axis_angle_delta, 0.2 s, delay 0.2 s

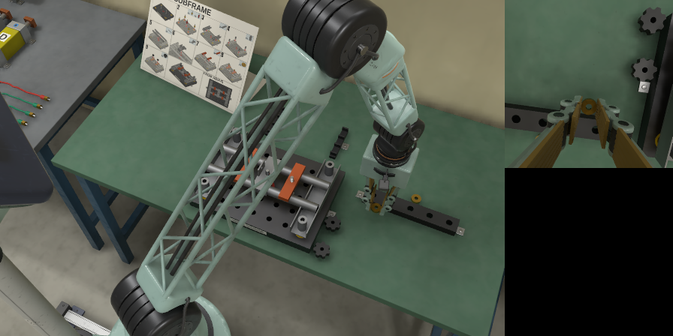R 472 -479 75, 0 0 -100, 32 95 0, 26. Base. Camera -335 -282 1368, 57 10 -82, 12 -99 -4

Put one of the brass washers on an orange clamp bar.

position: 1.0 6.0 6.7; rotation: 0.81 0.56 0.15 0.4; gripper: 1.6
base: 0.0 0.0 0.0
